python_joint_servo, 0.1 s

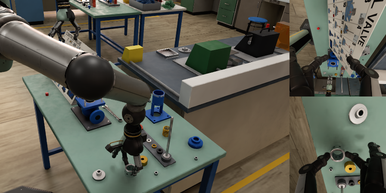R joints 87 73 -121 106 -59 -10 31, 398 -437 55, -1 -1 -100, 0 100 -1, 36, tips 0 -28 145, 23 83 143, 0 25 146, -23 86 142. L joints 130 64 -129 116 -69 23 -38, 462 300 302, 0 -26 -97, 100 0 0, 47, tips 0 33 145, 23 -103 129, 0 -32 147, -23 -103 129. Torso joints 785. Base. Camera -8 -1040 778, 51 70 -50, 83 -56 7
right.servo_j([1.526, 1.275, -2.108, 1.852, -1.023, -0.173, 0.539])
right.gripper.move(0.036)
right.move_thumb(0.000, -0.028, 0.145)
right.move_index(0.023, 0.083, 0.143)
right.move_middle(0.000, 0.025, 0.146)
right.move_ring(-0.023, 0.086, 0.142)
left.servo_j([2.269, 1.120, -2.246, 2.033, -1.204, 0.404, -0.671])
left.gripper.move(0.047)
left.move_thumb(0.000, 0.033, 0.145)
left.move_index(0.023, -0.103, 0.129)
left.move_middle(0.000, -0.032, 0.147)
left.move_ring(-0.023, -0.103, 0.129)
torso.move(0.785)
base.move(0.000, 0.000, 0.000)

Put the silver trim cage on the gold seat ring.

right.servo_j([1.527, 1.262, -2.100, 1.868, -1.035, -0.179, 0.568])
right.gripper.move(0.022)
right.move_thumb(0.000, -0.017, 0.142)
right.move_index(0.023, 0.081, 0.144)
right.move_middle(0.000, 0.009, 0.141)
right.move_ring(-0.023, 0.085, 0.142)
left.gripper.move(0.048)
left.move_index(0.023, -0.102, 0.129)
left.move_middle(0.000, -0.032, 0.146)
left.move_ring(-0.023, -0.102, 0.129)
